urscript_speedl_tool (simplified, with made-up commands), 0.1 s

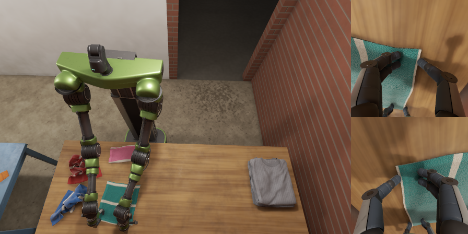R -525 1491 -32, 0 100 5, 17 -5 98, 35, tips 0 -26 146, 12 25 146, -12 25 146. L -322 1495 -60, 1 100 4, -3 4 -100, 35, tips 0 26 145, 12 -26 146, -12 -26 146. Base. Camera 2293, 0 89 46, 100 0 0

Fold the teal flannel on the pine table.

right: speedl(in_tool([0.001, -0.007, 0.021, 0.00, 0.00, 0.00]), a=5)
right: rq_move(185)
right: set_thumb([0.000, 0.000, 0.000])
right: set_index([0.000, 0.000, 0.000])
right: set_middle([0.000, 0.000, 0.000])
left: speedl(in_tool([0.004, -0.005, -0.007, 0.00, 0.00, 0.00]), a=5)
left: rq_move(185)
left: set_thumb([0.000, 0.000, 0.000])
left: set_index([0.000, 0.000, 0.000])
left: set_middle([0.000, 0.000, 0.000])
set_base([0.000, 0.000, 0.00])
